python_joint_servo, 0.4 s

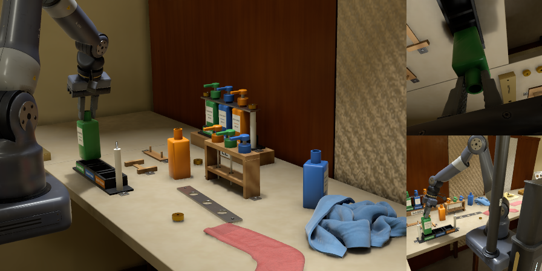R joints -41 28 98 24 42 -66, 361 343 173, 0 36 -93, -100 -1 0, 23. Torso joints 494. Base. Camera -243 -1394 549, 48 85 -24, 87 -50 -3
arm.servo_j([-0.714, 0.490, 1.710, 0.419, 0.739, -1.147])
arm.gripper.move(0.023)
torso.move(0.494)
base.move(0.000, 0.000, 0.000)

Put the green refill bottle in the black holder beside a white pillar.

arm.servo_j([-0.713, 0.498, 1.718, 0.426, 0.726, -1.156])
arm.gripper.move(0.018)
